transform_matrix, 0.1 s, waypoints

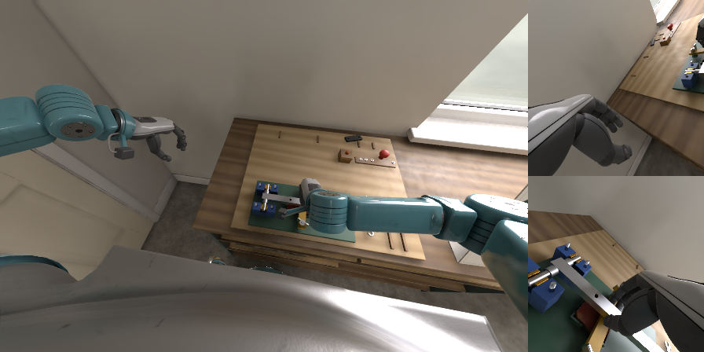R 377 -73 71, 0 0 -100, 100 0 0, 14, tips 14 33 124, 23 62 125, 6 62 125. L 411 320 199, 0 0 -100, -94 34 0, 33, tips 15 -23 124, 23 -70 126, 7 -71 126. Base. Camera 130 12 588, 53 9 -85, 17 -99 0
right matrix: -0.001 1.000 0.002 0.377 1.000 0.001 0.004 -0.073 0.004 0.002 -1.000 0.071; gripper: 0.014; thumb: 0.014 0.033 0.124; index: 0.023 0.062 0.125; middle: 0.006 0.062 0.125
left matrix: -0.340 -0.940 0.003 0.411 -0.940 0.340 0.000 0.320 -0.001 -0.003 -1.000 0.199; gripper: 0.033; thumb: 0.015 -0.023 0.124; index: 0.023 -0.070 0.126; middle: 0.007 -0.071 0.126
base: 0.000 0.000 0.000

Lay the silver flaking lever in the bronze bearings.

right matrix: -0.001 1.000 0.003 0.377 1.000 0.001 0.002 -0.073 0.002 0.003 -1.000 0.071; gripper: 0.030; thumb: 0.015 0.024 0.124; index: 0.023 0.070 0.125; middle: 0.006 0.069 0.125
left matrix: -0.340 -0.940 0.003 0.411 -0.940 0.340 0.000 0.320 -0.001 -0.003 -1.000 0.200; thumb: 0.015 -0.022 0.124; index: 0.024 -0.070 0.126
